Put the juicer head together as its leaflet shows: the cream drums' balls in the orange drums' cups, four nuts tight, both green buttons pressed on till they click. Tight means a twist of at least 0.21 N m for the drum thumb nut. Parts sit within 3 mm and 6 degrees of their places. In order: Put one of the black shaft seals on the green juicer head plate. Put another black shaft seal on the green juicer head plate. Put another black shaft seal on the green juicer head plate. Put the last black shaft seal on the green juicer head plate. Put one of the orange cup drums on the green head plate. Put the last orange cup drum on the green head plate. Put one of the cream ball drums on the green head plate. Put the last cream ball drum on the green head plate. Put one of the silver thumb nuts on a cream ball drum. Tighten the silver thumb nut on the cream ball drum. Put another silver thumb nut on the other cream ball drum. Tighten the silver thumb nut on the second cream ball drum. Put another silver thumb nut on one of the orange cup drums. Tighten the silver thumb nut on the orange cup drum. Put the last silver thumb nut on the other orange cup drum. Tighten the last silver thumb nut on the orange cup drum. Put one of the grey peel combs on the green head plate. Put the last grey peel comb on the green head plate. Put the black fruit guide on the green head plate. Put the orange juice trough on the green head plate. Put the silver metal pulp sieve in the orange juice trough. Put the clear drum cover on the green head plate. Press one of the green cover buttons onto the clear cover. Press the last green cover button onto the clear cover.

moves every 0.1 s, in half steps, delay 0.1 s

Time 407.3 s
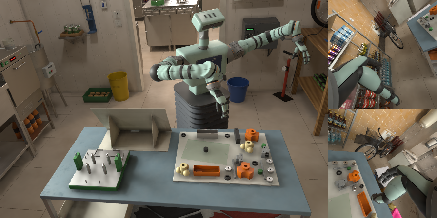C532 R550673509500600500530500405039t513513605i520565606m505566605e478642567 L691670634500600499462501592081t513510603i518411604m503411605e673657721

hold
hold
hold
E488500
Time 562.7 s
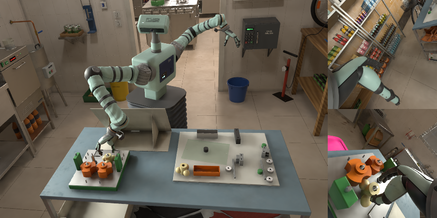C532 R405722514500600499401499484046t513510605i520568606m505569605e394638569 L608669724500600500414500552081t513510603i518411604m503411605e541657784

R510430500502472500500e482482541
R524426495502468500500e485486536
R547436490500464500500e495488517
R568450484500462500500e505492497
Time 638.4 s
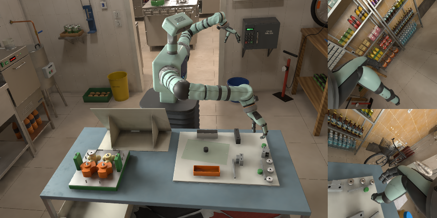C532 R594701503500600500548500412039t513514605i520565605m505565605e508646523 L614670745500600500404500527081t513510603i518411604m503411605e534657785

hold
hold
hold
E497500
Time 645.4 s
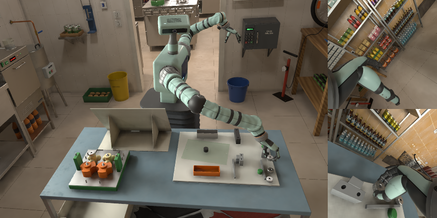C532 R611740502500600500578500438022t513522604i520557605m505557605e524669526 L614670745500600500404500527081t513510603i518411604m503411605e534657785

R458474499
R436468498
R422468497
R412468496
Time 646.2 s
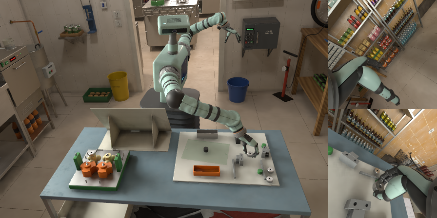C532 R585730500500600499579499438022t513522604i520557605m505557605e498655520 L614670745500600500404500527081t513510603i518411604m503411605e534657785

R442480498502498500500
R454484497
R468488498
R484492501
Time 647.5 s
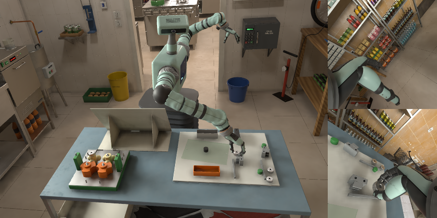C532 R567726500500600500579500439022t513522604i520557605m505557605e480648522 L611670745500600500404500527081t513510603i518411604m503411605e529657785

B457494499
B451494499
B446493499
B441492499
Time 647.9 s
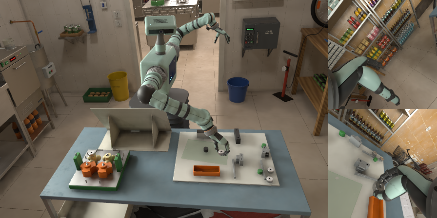C532 R550725502500600500579500439022t513522604i520557605m505557605e462648525 L594670747500600500404500527081t513510603i518411604m503411605e511657788

B437492499
B434492499
B431491499
B431491499
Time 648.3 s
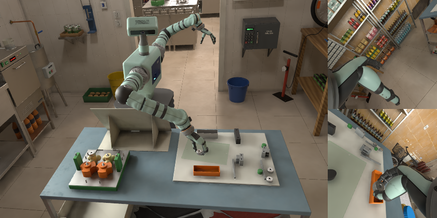C532 R519725506500600500579500439022t513522604i520557605m505557605e434649529 L564670751500600500404500527081t513510603i518411604m503411605e484657792

B431491499
B432491499
Rt502511497 B434491499
B437491499
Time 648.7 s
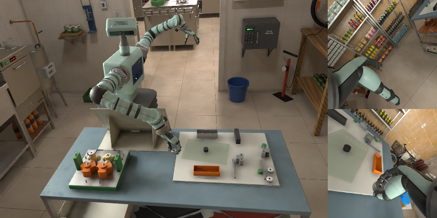C532 R488725510500600500579500438022t513522604i520557605m505557605e404649533 L534669755500600500404500528081t513510603i518411604m503411605e455657796

B441492499
B446493499
B451494499
B458495499
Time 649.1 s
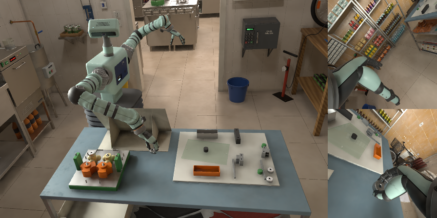C532 R461725514500600500579500438022t513522604i520557605m505557605e377649537 L507669759501600500404501528081t513510603i518411604m503411605e429657800

B465495499
B472496500
B480498500
B488499500
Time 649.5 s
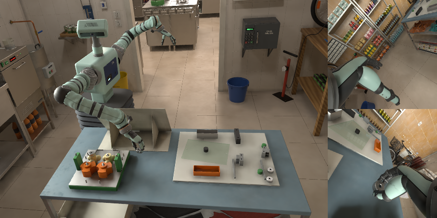C532 R444725517500600500578500438022t513522604i520557605m505557605e361649539 L491669761501600500404501528081t513510603i518411604m503411605e413657802

hold
hold
hold
hold
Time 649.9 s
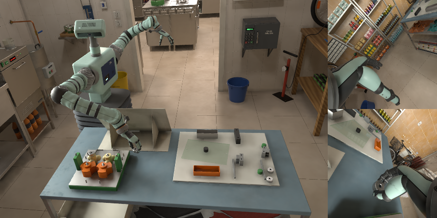C532 R442725517500600500578500438022t513522604i520557605m505557605e358649540 L489669762500600500404501528081t513510603i518411604m503411605e410657803

hold
hold
R482480501
R468466500
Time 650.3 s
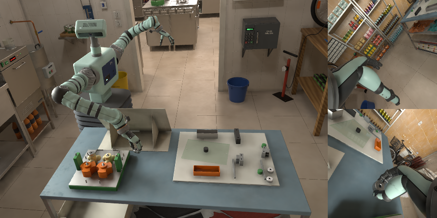C532 R442725517500600500578500438022t513522604i520557605m505557605e358649540 L489669762500600500404500528081t513510603i518411604m503411605e410657803

R446464497
R426470496
R412476497500498500500
R408480495
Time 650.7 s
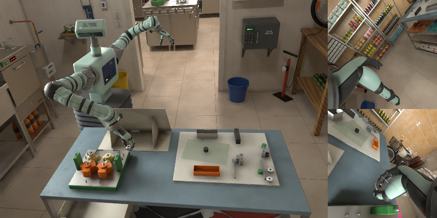C532 R431719516500600500578499438022t514522604i520557605m505557605e347642543 L490670761500600500404500528081t513510603i518411604m503411605e410657803

R412484495t500510498m500496499
R420492498
R432500496
R446508497e473490519
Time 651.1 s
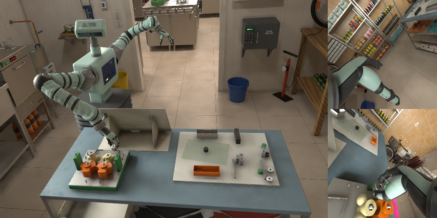C532 R413716515501600499579499439022t513522604i520557605m505557605e335634551 L489670762500600500404500528081t513510603i518411604m503411605e410657803

R464516498
R480520499
R492514500
R498506502
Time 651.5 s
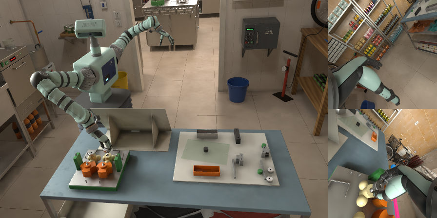C532 R404720514501600500579499439022t513522605i520557605m505557605e331633554 L489670762500600500404500528081t513510603i518411604m503411605e410657803

R500500502500498500500
hold
hold
hold
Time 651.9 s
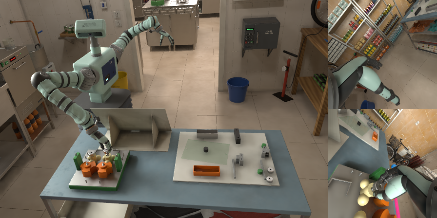C532 R404721515500600500580499439022t513522605i520557605m505557605e332633553 L489670762500600500404500528081t513510603i518411604m503411605e410657803

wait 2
R500500500
R500504498
R500506496
R500504498
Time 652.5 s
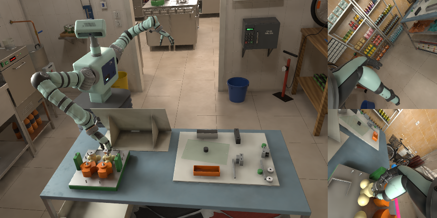C532 R404721514500600500580500439022t513522605i520557605m505557605e332634553 L489670762500600500404500528081t513510603i518411604m503411605e410657803

R500502500
R498504500
R498506502
R500508502
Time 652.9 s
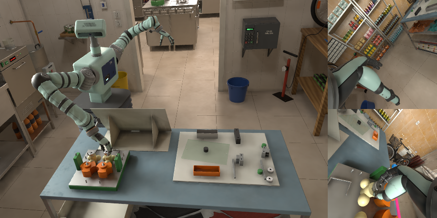C532 R404723514500600500580500439022t513522605i520557605m505557605e333634552 L489670762500600500404500528081t513510603i518411604m503411605e410657803

R500506500
hold
hold
Rt501507498i499496499m500497499
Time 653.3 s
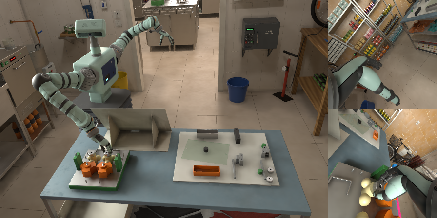C532 R405725514500600500580499439023t513521605i520557605m505557605e333635551 L489670762500600500404500528081t513510603i518411604m503411605e410657803

Rt500502500i500499500m500499500
Rt500499500i500501500m500501500
Rt500499500i500502500m500502500
Rt500498500i500502500m500502500
Rt500498500i500503500m500503500
Rt500497500
Rt500498500
R498498502
hold
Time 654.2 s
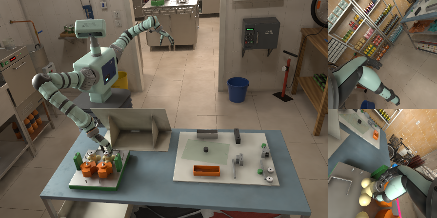C532 R405725514500600500580500439031t512518605i520561606m505561605e333635551 L489670762500600500404500528081t513510603i518411604m503411605e410657803

hold
R500500500
R500502506
R503500526
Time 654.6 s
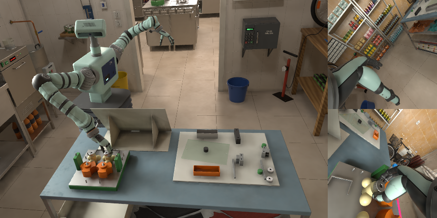C532 R404725514500600500580500439031t512517605i520561606m505561605e334635551 L489670762500600500404500528081t513510603i518411604m503411605e410657803

R500496534
R490496507
R479498479m500494499
R468498468m500492498
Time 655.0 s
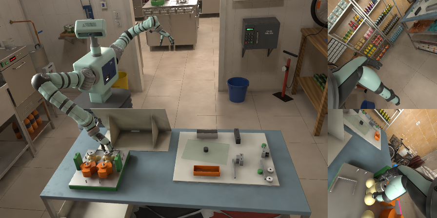C532 R404725517501600500580499440034t512517605i520561606m506567606e332635552 L490670761500600500404500528081t513510603i518411604m503411605e410657803

R472498466m500492498
R502498466i498494499m500494498
R529498474i498493499m500500501
R530496500i499498500m500502501
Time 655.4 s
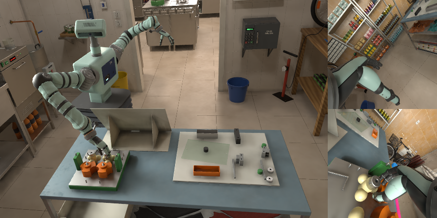C532 R402725511501600500580500440031t512517605i521562606m506559604e334634551 L489670762500600500404500528081t513510603i518411604m503411605e410657803

R523496525
R526494531t502501500
R522494531t506504500m500501500
R498496538t507508500
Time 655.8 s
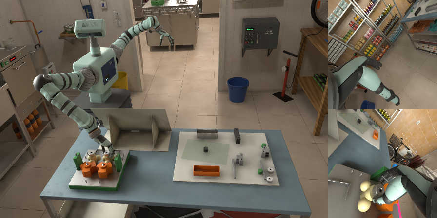C532 R408725514500600500580500439037t509511605i520561606m506560605e336636550 L489669761500600500404500528081t513510603i518411604m503411605e410657803

R474498533t505508499
R468498500t501502500
R469498472t499500500
R464500464t498498500m499495499e498494506
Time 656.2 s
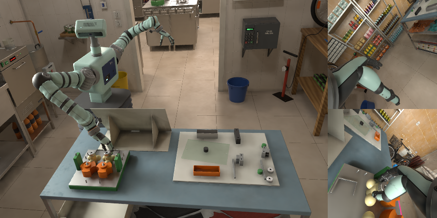C532 R404725517501600500580499440032t514519604i520561606m506566606e334634552 L490670762500600500404500528081t513510603i518411604m503411605e410657803

R470500466e500496502
R502498466m499496499e517506489
R530496474i499494499m500499500
R532498502i500498499m500501500
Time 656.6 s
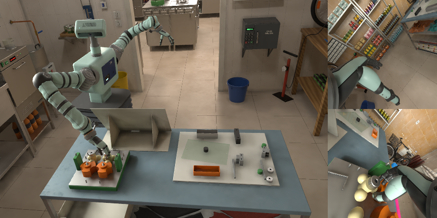C532 R402725510501600500580499440031t513518604i520562606m505560605e335634551 L489669762500600500404500528081t513510603i518411604m503411605e410657803

R525496525
R526494531i500501500
R522494531t506504500
R498496538t507508500
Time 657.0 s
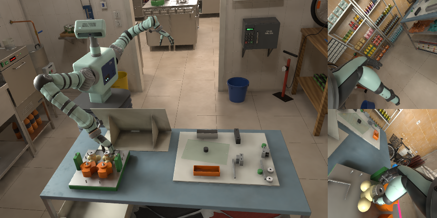C532 R408725514500600500580500439037t509511605i520560605m505561605e337635550 L489669761500600500404500528081t513510603i518411604m503411605e410657803

R472498533t505508500
R468498500t501502500
R471498472t499500500
R464500464t498498500m499495499
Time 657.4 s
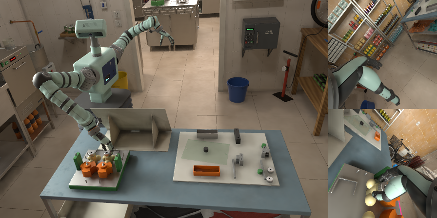C532 R404725517501600500580499440032t514519604i520561605m506566606e334634552 L490670762500600500404500528081t513510603i518411604m503411605e410657803

R470498464i500499500m499493499
R502498466
R531498476i500494500m500499500
R532498502i500498500m500501500
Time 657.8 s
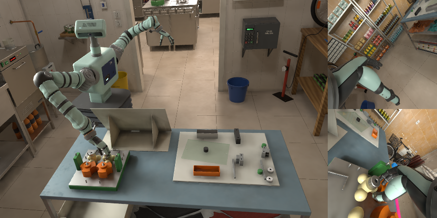C532 R403726510500600500580500440030t513518604i520561605m505559605e336632552 L489669762500600500404500528081t513510603i518411604m503411605e410657803

R523496523
R526494529i500501500
R522494531t506504500
R498494538t507508500
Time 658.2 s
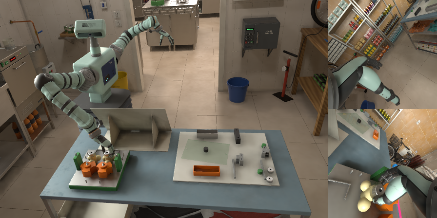C532 R408726514500600500580500439037t508511605i520560605m505561605e338634550 L489669761500600500404500528081t513510603i518411604m503411605e410657803

R472498533t505508499
R468498500t501502500
R471498472t499500500
R464498464m500495499
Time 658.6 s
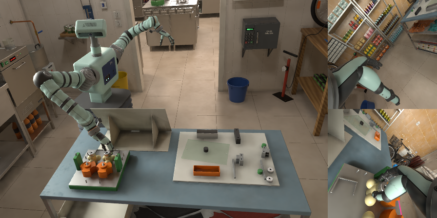C532 R405725518501600499580499440031t514519604i520561605m506565606e335632552 L490670762500600500404500528081t513510603i518411604m503411605e410657803

R470500466t499499500m500494499
R502498466i499494499
R531498476i499494499m500499500
R532498504i500498500m500501500
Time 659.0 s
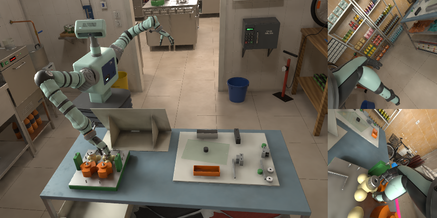C532 R402725510501600500580499440030t513518604i520562605m506560605e338631552 L489669762500600500404500528081t513510603i518411604m503411605e410657803

R525496525
R526494529i500501500
R522494531t505504500
R496494536t506508500
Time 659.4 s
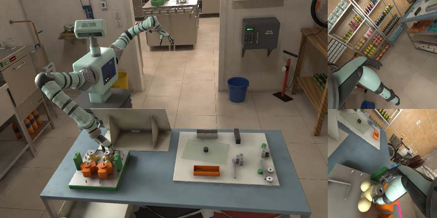C532 R408726514500600500580500439037t509511605i520560605m506561605e339633550 L489669761500600500404500528081t513510603i518411604m503411605e410657803

R472498531t504507500
R468498500t501502500
R471498472t499500500
R466500464m499495499
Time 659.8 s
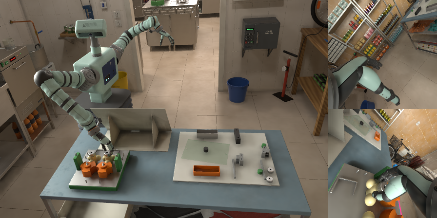C532 R404725517501600499580499440032t514519605i520561605m506566606e337631552 L490670762500600500404500528081t513510603i518411604m503411605e410657803

R470498466t499499500m499494499
R500498466i499495500e519502491
R529498476i499494500m500499500e523514483
R532498504i499498500m500501500
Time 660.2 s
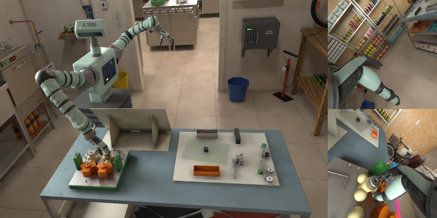C532 R402725510501600500580499440031t513518605i520562605m505560605e339630552 L489669762500600500404500528081t513510603i518411604m503411605e410657803

R525496525m500501500
R526494529i500501500
R522494531t506504500
R498496538t507508500
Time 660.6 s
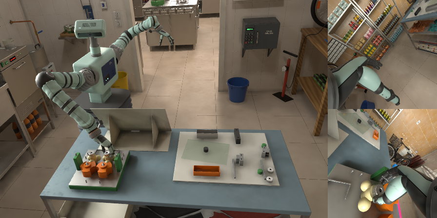C532 R408726514500600500580500439037t509511605i520561605m505561605e340632550 L489669761500600500404500528081t513510603i518411604m503411605e410657803

R472496531t505507499
R468496500t500502500
R471498472t499499500
R464500464m499495499
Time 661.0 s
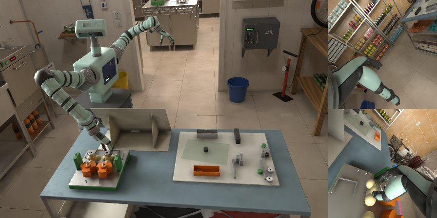C532 R404725517501600499580499440032t514519604i520561605m506566606e337630552 L490670762500600500404500528081t513510603i518411604m503411605e410657803

R470500466t499499500m499493499
R502498466i499494499
R531498474i499493499m500499500
R532498502i500498500m500501500
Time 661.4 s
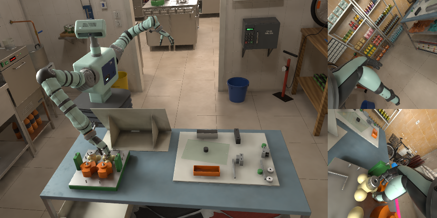C532 R403725510500600500580500439030t513518604i520561605m505559605e341629552 L489669762500600500404500528081t513510603i518411604m503411605e410657803

R523496525
R526494531i500501500
R524494531t506503500
R498496538t507508500
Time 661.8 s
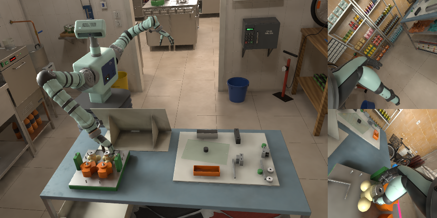C532 R408726514500600500580500439036t509511605i520560605m505561605e342631550 L489669761500600500404500528081t513510603i518411604m503411605e410657803

R472498531t505507499
R468498500t501502500
R475498477t499500500
R483498479
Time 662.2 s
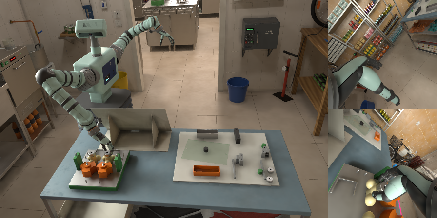C532 R405725517501600500580499440032t515519604i520561605m506566606e339629552 L490670762500600500404500528081t513510603i518411604m503411605e410657803

Rm499494499
Rt499499500m500494499
Rm500494499
Ri499497500m500494499
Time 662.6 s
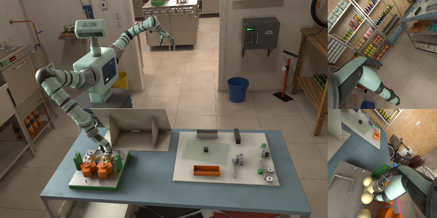C532 R404725515501600500580499440033t513518604i520563605m505564606e340629552 L490670761500600500404500528081t513510603i518411604m503411605e410657803

R490498497
R475498487i499496500m500493498
R473498475
R502498468i499492499
